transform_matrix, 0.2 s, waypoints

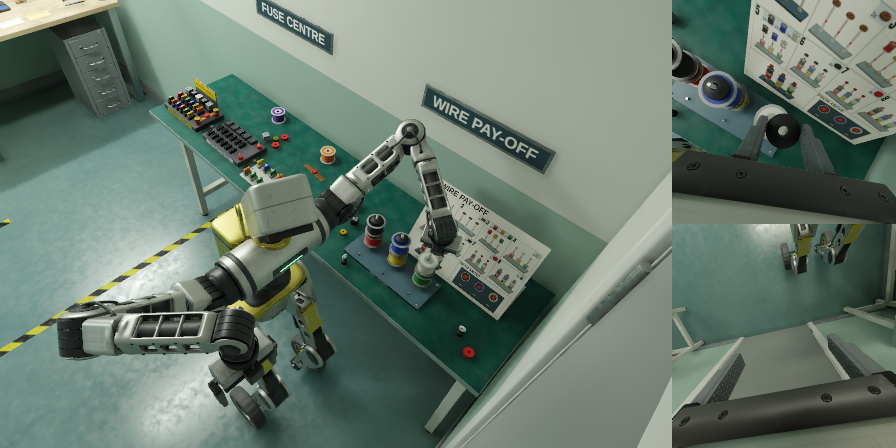R 296 -274 437, 0 0 -100, 0 100 0, 110. L 302 439 230, -14 40 -91, 94 34 1, 43. Base. Camera 624 -408 1315, -43 48 -77, 71 71 4
right matrix: -1.000 0.002 0.001 0.296 0.002 1.000 0.000 -0.274 -0.001 0.000 -1.000 0.437; gripper: 0.110
left matrix: -0.312 0.940 -0.139 0.302 0.850 0.342 0.400 0.439 0.423 0.007 -0.906 0.230; gripper: 0.043
base: 0.000 0.000 0.000

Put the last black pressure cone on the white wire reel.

left matrix: -0.312 0.940 -0.139 0.302 0.850 0.342 0.400 0.439 0.423 0.006 -0.906 0.230; gripper: 0.033
